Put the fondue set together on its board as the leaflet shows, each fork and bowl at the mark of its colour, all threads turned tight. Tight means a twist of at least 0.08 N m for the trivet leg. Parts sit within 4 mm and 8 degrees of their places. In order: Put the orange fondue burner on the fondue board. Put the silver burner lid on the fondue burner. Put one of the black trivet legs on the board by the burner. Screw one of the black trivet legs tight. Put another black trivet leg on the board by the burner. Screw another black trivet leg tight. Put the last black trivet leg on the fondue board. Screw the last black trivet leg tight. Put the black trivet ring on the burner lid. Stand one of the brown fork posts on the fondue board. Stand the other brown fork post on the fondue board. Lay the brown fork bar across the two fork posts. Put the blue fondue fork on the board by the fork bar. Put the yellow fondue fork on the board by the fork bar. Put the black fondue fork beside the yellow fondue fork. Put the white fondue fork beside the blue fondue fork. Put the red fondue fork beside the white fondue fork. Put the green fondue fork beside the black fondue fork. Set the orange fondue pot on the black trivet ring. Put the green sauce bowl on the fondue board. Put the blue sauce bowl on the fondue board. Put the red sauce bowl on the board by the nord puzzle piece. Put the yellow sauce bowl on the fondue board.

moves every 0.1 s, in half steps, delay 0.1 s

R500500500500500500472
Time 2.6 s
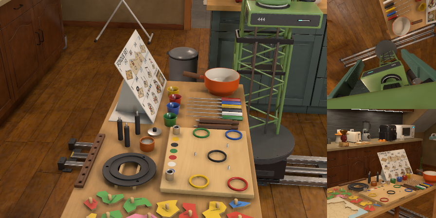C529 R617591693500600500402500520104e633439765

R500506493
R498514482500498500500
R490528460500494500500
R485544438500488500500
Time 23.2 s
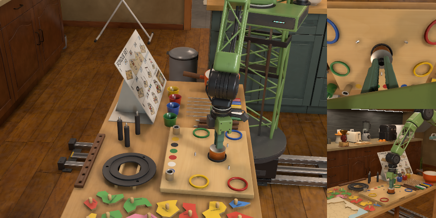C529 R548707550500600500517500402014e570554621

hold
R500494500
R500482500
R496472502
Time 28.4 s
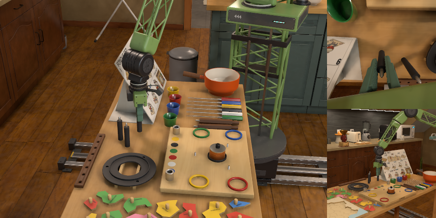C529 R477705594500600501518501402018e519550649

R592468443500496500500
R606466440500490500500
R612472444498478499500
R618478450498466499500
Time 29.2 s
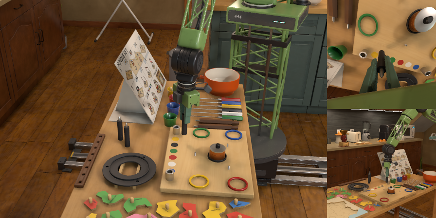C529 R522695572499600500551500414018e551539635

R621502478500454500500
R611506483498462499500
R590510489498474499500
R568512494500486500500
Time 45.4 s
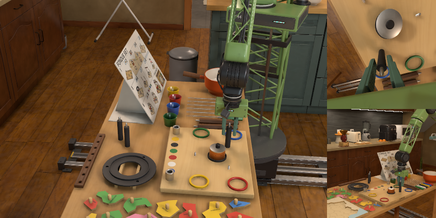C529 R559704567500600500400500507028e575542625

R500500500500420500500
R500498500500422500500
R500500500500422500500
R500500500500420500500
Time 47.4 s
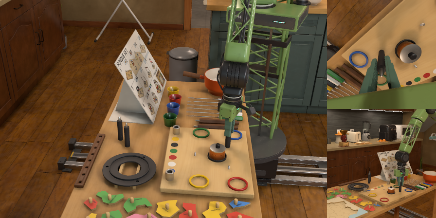C529 R559704566500600500448500415019e575542624

R501500503500582500500
R501500503500582500500
R500500504500582500500
R500500504500582500500
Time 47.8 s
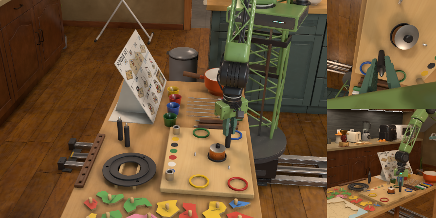C529 R559704566500600500408500460019e575542624

R501500503500582500500
R501500503500584500500
R501500503500584500500
R501500503500584500500
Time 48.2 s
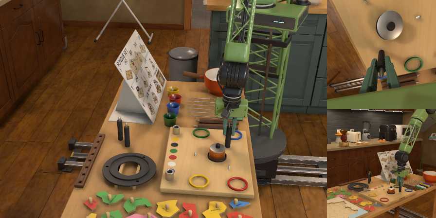C529 R559704566500600500402500520019e575542624

R502500504500584500500
R502500504500584500500
R502498504501582498500
R502498504501580498500
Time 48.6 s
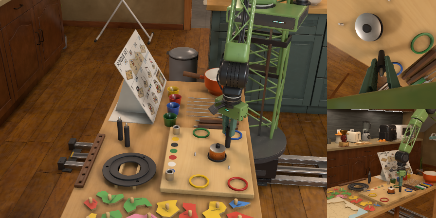C529 R558704566500600500432500573019e575542624

R502498504500580500500
R502498504501582498500
R503498502501582498500
R503498502501582498500
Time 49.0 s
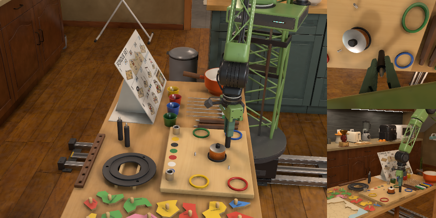C529 R558704566500600500485500599019e575542625

R503498502501582498500
R503498502501580498500
R502498501501580498500
R502498501500582500500
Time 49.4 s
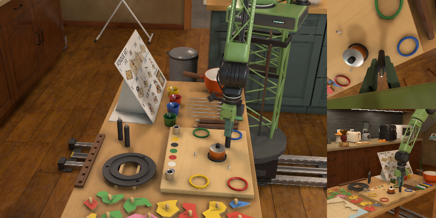C529 R558704566500600500544500590019e575542625

R502498501500582500500
R502498501500582500500
R502498501500580500500
R502498501500576500500
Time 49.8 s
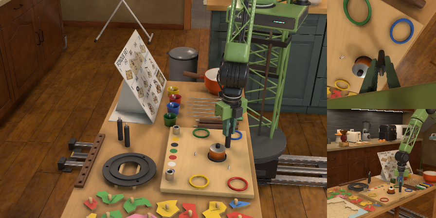C529 R558704566500600500587500548019e575542624

R502498501500566500500
R502498501500548500500
R502498501500524500500
hold
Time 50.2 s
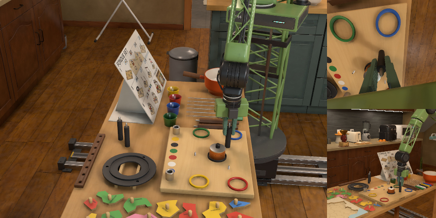C529 R559704566500600500600500502019e575542624

hold
R500498500500484500510
R500498500500464500509
R502498501500444500500
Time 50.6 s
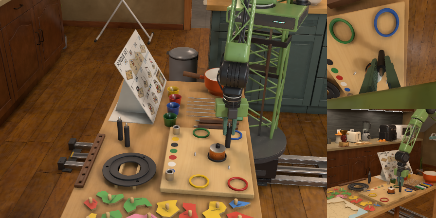C529 R559704566500600500600500504019e575542624

R502500501500428500500
R500500500500420500500
R500500500500420500500
R500500500500420500500
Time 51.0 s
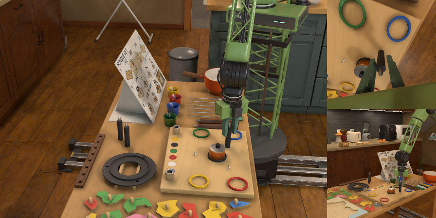C529 R559704567500600500585500552028e575542625

R500500500501420498500
R500500500501422498500
R500500500500422500500
R500500500500420500500
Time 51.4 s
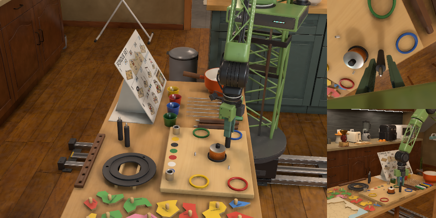C529 R559704567500600500541500591028e575542625

R500500500500420500500
R498500499500420500500
R500500500500420500500
R500500500500420500500
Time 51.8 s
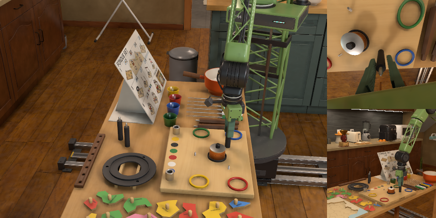C529 R559704567500600500481500598028e575542625

R500500500500420500500
R500500500500420500500
R500500500500422500500
R500500500500422500500
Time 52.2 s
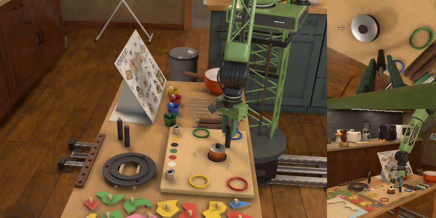C529 R559704567500600500428500570028e575542624

R500500500500420500500
R500500500500420500500
R500500500500420500500
R500500500500420500500
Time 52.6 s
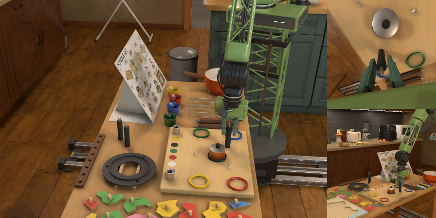C529 R559704567500600500401500517028e575542624

R500500500500420500500
R500500500500420500500
R500500500500420500500
R500500500500422500500
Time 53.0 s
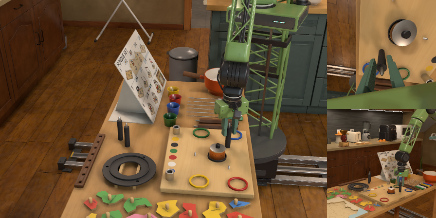C529 R559704567500600500409500457028e575542625

R500500500500422500500
R500500500500420500500
R500500500500420500500
R500500500500420500500
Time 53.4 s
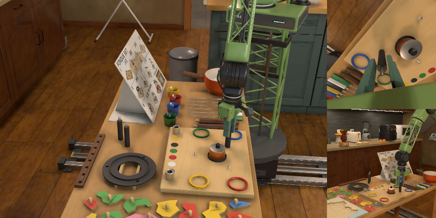C529 R559704567500600500450500414028e575542625

R500500500500420500500
R500500500500420500500
R500500500500420500500
R500500500500422500500
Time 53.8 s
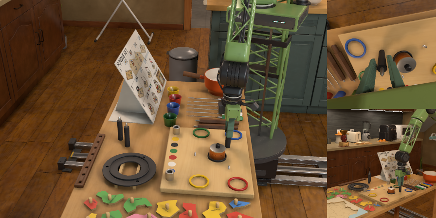C529 R559704567500600500508500400028e575542625

R500500500500422500500
R500500500500420500500
R500500500500428500500
R500500500500440500472
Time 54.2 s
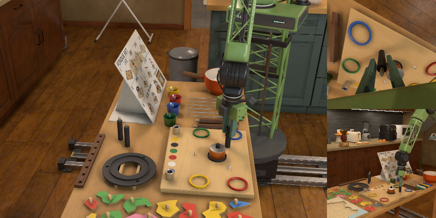C529 R559704567500600500563500423028e575542625

R500500500500474500500
R500500500500516500500
R500500500500550500500
R500500500500570500500
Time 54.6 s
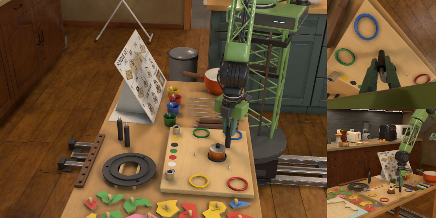C529 R559704567500600500577500436019e575542625

R500500500500578500500
R500500500500578500500
R500500500500578500500
R499500502500580500500
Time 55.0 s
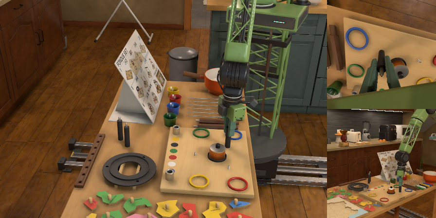C529 R559704566500600500532500405018e575542624

R499500502500580500500
R499500502500580500500
R499500502500578500500
R499500502500578500500
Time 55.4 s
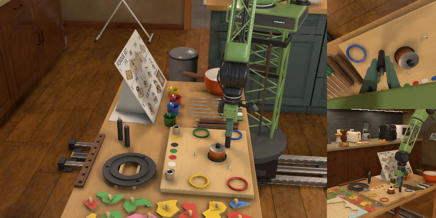C529 R559704566500600500479500402018e575542624

R499500502500580500500
R500500504502580501500
R500500504502580501500
R500500504500580500500
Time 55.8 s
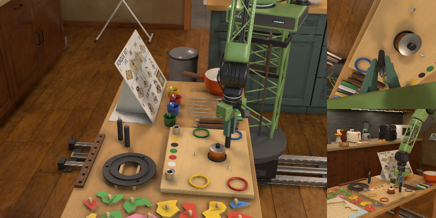C529 R559704566500600500422500437018e575542624

R500500504500578500500
R500498504502578501500
R500498504500580500500
R500498504500580500500
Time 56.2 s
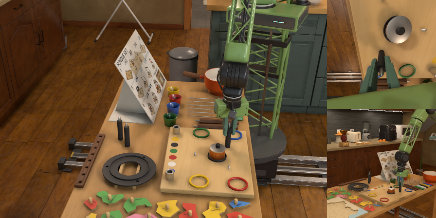C529 R559704566500600500400500492018e575542624

R501498506502580501500
R502498504501582498500
R502498504501582498500
R502498504500580500500
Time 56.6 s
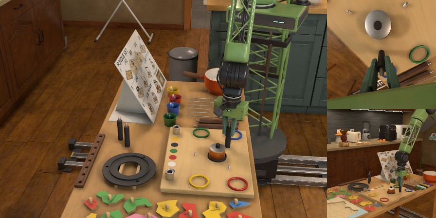C529 R558704566500600500414500551018e575542625

R502498504501580498500
R502498504501580498500
R502498501500580500500
R500498500500582500500
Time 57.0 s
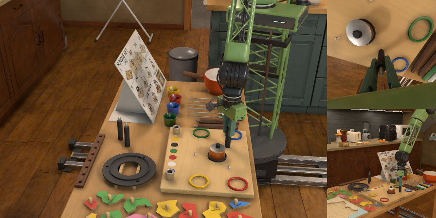C529 R559704567500600500457500590019e575542624

R500498500500582500500
R497500501500582500500
R499500502500582500500
R499500502500582500500
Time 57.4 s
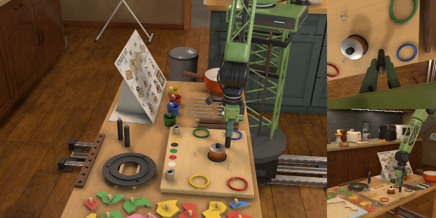C529 R559704566500600500516500599019e575542624

R499500502500580500500
R499500502500570500500
R501500503502556501500
R502500501502534501500
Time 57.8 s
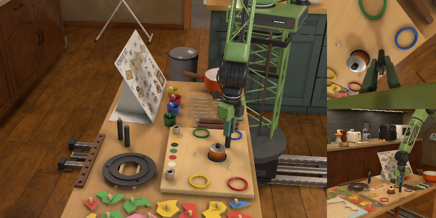C529 R559704566500600499567500575019e575542625

hold
hold
R501500503500502500511
hold
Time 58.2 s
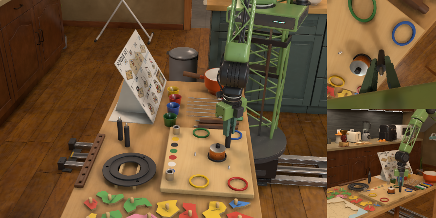C529 R559704566500600500577500564018e575542624

hold
hold
hold
hold
R501486498
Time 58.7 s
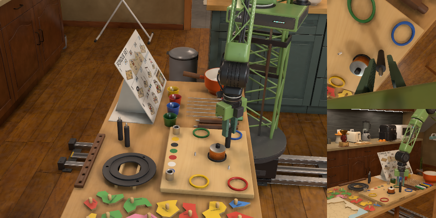C529 R559704567500600500577500563030e575542624

R500470500
R500450500
R498440499500498500500
R493446500500496500500
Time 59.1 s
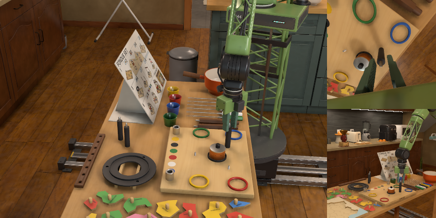C529 R559696566500600500577500564030e576537627

R484462502500492500511
R466478502501478498500
R448486502501462498500
R438492503500444500500
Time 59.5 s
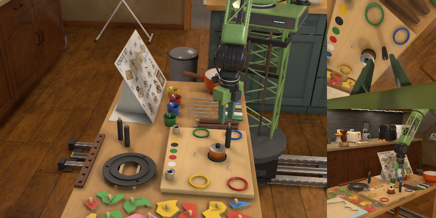C529 R553688567500600500569500573041e574531630

R438496503500432500500
R440498504500428500500
R445500505500426500500
R449500505500426500500
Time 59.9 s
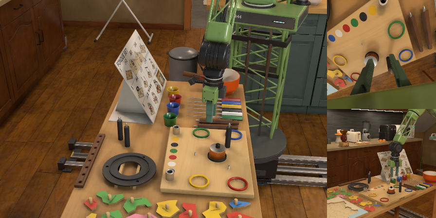C529 R540687568500600500524500597041e565532633

R453498503500426500500
R453500503500426500500
R455502504500426500500
R457502503500426500500
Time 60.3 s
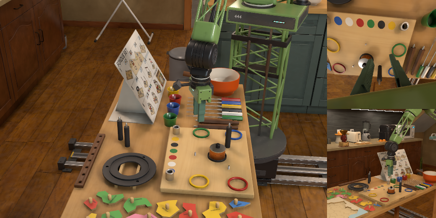C529 R530687569500600501469500595041e558534634

R457502503500426500500
R456502505500426500500
R459504504500426500500
R459504504498426499500
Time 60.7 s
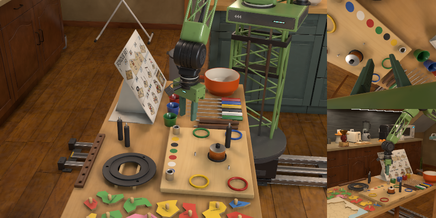C529 R520688570500600501423500563041e552536636

R459504504498426499500
R459504504500426500500
R459502504499426502500
R459502504499426502500
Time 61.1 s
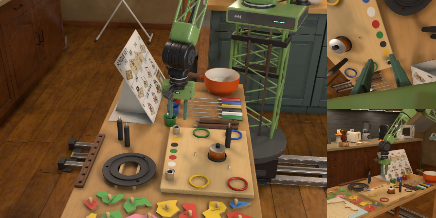C529 R511689570500600500401500512041e546538638

R458502506500426500500
R459504504500424500500
R456504505500424500500
R456504505500426500500
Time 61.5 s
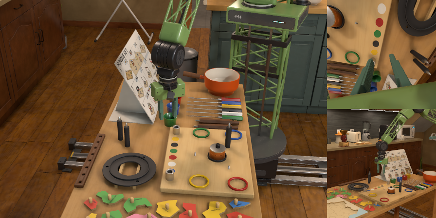C529 R502689572500600500410500457041e541540639

R455506504500426500500
R453504503500426500500
R452500505500426500500
R452502505499426502500
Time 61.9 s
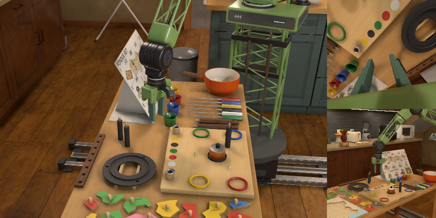C529 R492690573500600501447501415041e535544641

R449504505499426502500
R443502504500426500500
R437502505500428500500
R435500505500430500500
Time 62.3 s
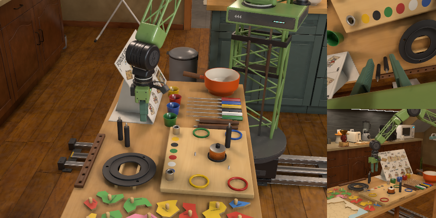C529 R480691574500600500501500400041e528548643

R433500504500438500500
R437504502500452500500
R457510501500472500500
R483516501499488502500
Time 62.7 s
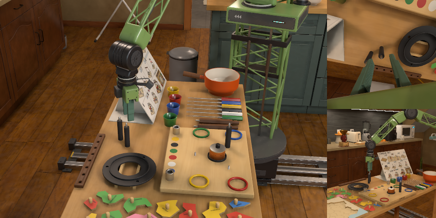C529 R467691574500600501539500408041e520554646

R498516499
R500508500500500500500
hold
hold
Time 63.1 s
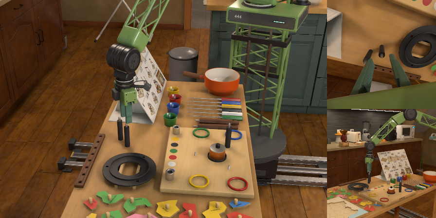C529 R465693574500600500543500410041e519557646

hold
hold
R502512501
R503528499
R501544498
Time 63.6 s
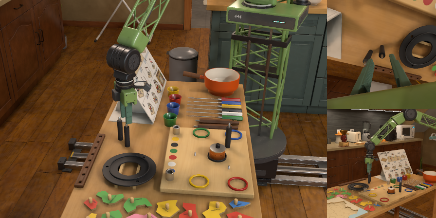C529 R465695575500600500543500410041e519558646

R501550498
R500548500
R500542500
R500532500
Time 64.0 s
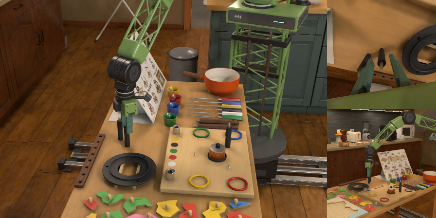C529 R465705574500600500543500410041e518565644

R500522500
R500510500
hold
R500500500500500500460
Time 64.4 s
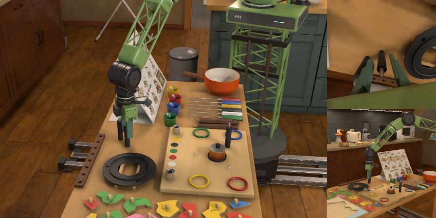C529 R465709574500600500543500410041e517569643

hold
hold
hold
hold
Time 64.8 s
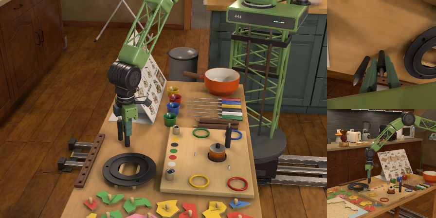C529 R465710574500600500543500410019e517569643

hold
hold
hold
R500488500
R504478498
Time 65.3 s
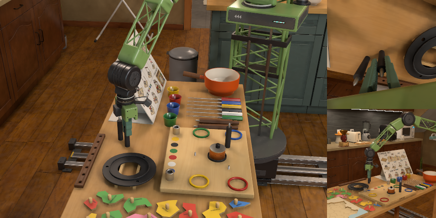C529 R465710574500600500543500410018e517569643

R518478488
R537484476
R565482461
R587474449
